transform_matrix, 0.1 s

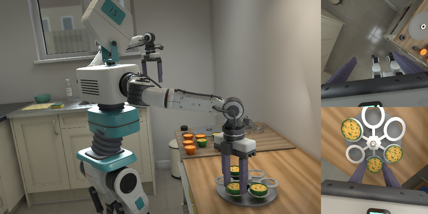R 3 -745 911, 0 0 -100, -13 -99 0, 53. L 428 104 1166, 0 0 -100, 0 -100 0, 128. Base. Camera -697 -1199 1373, 65 73 -22, 73 -68 -8
right matrix: 0.991 -0.134 -0.001 0.003 -0.134 -0.991 0.002 -0.745 -0.001 -0.002 -1.000 0.911; gripper: 0.053
left matrix: 1.000 -0.001 0.001 0.428 -0.001 -1.000 0.000 0.104 0.001 0.000 -1.000 1.166; gripper: 0.128
base: 0.000 0.000 0.000

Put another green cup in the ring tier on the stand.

right matrix: 0.991 -0.134 -0.001 0.003 -0.134 -0.991 0.001 -0.744 -0.001 -0.001 -1.000 0.911; gripper: 0.068
left matrix: 1.000 0.000 0.001 0.428 0.000 -1.000 0.000 0.104 0.001 0.000 -1.000 1.166
